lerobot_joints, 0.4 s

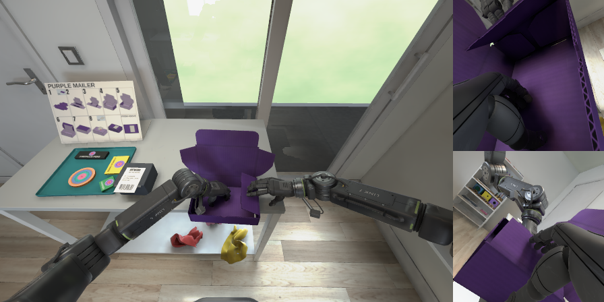R joints 53 60 -85 99 -25 37 76, 432 -120 880, 6 56 -83, 9 82 56, 81, tips 13 -11 103, 18 91 103, 4 89 105, -11 90 102, -24 88 86. L joints 29 27 -50 102 -133 64 169, 458 27 814, 0 1 -100, -48 88 1, 44, tips 12 -11 104, 17 -68 104, 3 -68 104, -11 -71 102, -23 -72 92. Torso joints 742. Base. Head 0 45. Camera 131 -2 1415, 71 0 -71, 0 -100 0
{"right_j1.pos": 52.8, "right_j2.pos": 59.7, "right_j3.pos": -84.6, "right_j4.pos": 99.2, "right_j5.pos": -25.1, "right_j6.pos": 37.5, "right_j7.pos": 76.4, "right_grip.pos": 100, "right_thumb_x.pos": 12.8, "right_thumb_y.pos": -10.6, "right_thumb_z.pos": 103.1, "right_index_x.pos": 18.1, "right_index_y.pos": 91.2, "right_index_z.pos": 103.4, "right_middle_x.pos": 3.7, "right_middle_y.pos": 88.7, "right_middle_z.pos": 104.9, "right_ring_x.pos": -10.6, "right_ring_y.pos": 90.1, "right_ring_z.pos": 102.1, "right_little_x.pos": -23.6, "right_little_y.pos": 88.1, "right_little_z.pos": 85.6, "left_j1.pos": 29.3, "left_j2.pos": 27.5, "left_j3.pos": -50.3, "left_j4.pos": 102.3, "left_j5.pos": -133.4, "left_j6.pos": 63.5, "left_j7.pos": 168.6, "left_grip.pos": 55, "left_thumb_x.pos": 12.4, "left_thumb_y.pos": -11.4, "left_thumb_z.pos": 104.1, "left_index_x.pos": 17.3, "left_index_y.pos": -68.2, "left_index_z.pos": 104.4, "left_middle_x.pos": 3.3, "left_middle_y.pos": -67.8, "left_middle_z.pos": 104.4, "left_ring_x.pos": -10.8, "left_ring_y.pos": -70.7, "left_ring_z.pos": 102.3, "left_little_x.pos": -23.0, "left_little_y.pos": -72.1, "left_little_z.pos": 91.7, "t1.pos": 742.3, "forward.pos": 0.0, "left.pos": 0.0, "turn_left.pos": 0.0, "pan.pos": -0.1, "tilt.pos": 45.0}

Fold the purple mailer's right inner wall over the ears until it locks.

{"right_j1.pos": 62.5, "right_j2.pos": 60.2, "right_j3.pos": -93.6, "right_j4.pos": 100.5, "right_j5.pos": -37.0, "right_j6.pos": 35.6, "right_j7.pos": 88.9, "right_grip.pos": 100, "right_thumb_x.pos": 13.4, "right_thumb_y.pos": -10.6, "right_thumb_z.pos": 103.2, "right_index_x.pos": 17.5, "right_index_y.pos": 89.3, "right_index_z.pos": 104.3, "right_middle_x.pos": 2.8, "right_middle_y.pos": 91.0, "right_middle_z.pos": 105.7, "right_ring_x.pos": -10.5, "right_ring_y.pos": 90.3, "right_ring_z.pos": 102.5, "right_little_x.pos": -23.6, "right_little_y.pos": 88.5, "right_little_z.pos": 85.2, "left_j1.pos": 29.1, "left_j2.pos": 27.1, "left_j3.pos": -50.9, "left_j4.pos": 100.8, "left_j5.pos": -133.6, "left_j6.pos": 63.3, "left_j7.pos": 168.1, "left_grip.pos": 58, "left_thumb_x.pos": 12.4, "left_thumb_y.pos": -10.0, "left_thumb_z.pos": 104.4, "left_index_x.pos": 17.3, "left_index_y.pos": -69.2, "left_index_z.pos": 104.9, "left_middle_x.pos": 3.2, "left_middle_y.pos": -70.0, "left_middle_z.pos": 105.5, "left_ring_x.pos": -10.8, "left_ring_y.pos": -71.3, "left_ring_z.pos": 102.3, "left_little_x.pos": -23.0, "left_little_y.pos": -72.3, "left_little_z.pos": 91.9, "t1.pos": 741.4, "forward.pos": 0.0, "left.pos": 0.0, "turn_left.pos": 0.0, "pan.pos": -0.1, "tilt.pos": 44.9}
